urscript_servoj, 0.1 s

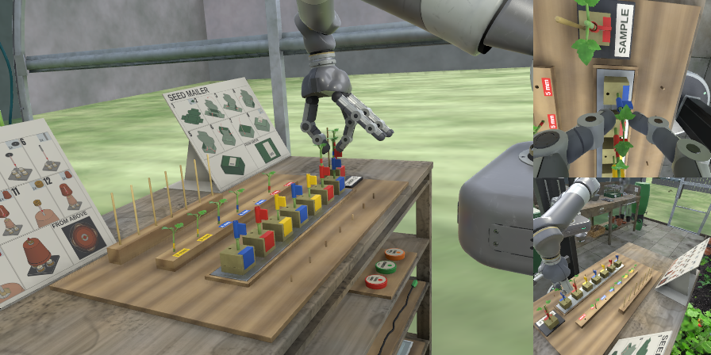R joints -4 59 -60 76 19 95 83, 602 -305 136, -12 5 -99, -98 -19 10, 14, tips 0 -20 176, 30 124 158, 0 17 178, -30 123 159. Torso joints 814. Camera -17 679 381, 62 -74 -26, -78 -62 -8
servoj([-0.0667, 1.0342, -1.0538, 1.3272, 0.3247, 1.6597, 1.4542])
rq_move(232)
set_thumb([0.000, -0.020, 0.176])
set_index([0.030, 0.124, 0.158])
set_middle([0.000, 0.017, 0.178])
set_ring([-0.030, 0.123, 0.159])
set_torso([0.814])

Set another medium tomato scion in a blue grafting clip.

servoj([-0.0688, 1.0265, -1.0562, 1.3295, 0.3174, 1.6649, 1.4525])
rq_move(231)
set_index([0.030, 0.125, 0.157])
set_ring([-0.030, 0.125, 0.157])
